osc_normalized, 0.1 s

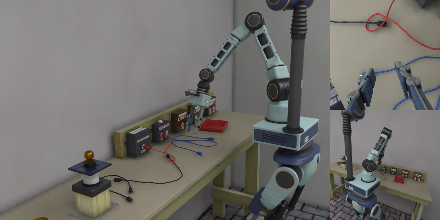R 418 189 124, 8 38 -92, 98 -22 0, 41. Base. Camera -610 1681 704, 61 -75 -26, -78 -62 -3

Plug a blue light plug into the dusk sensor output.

[-0.047, 0.007, -0.011, 0.002, -0.013, 0.113, 0.40, 0.000, 0.000, 0.000]
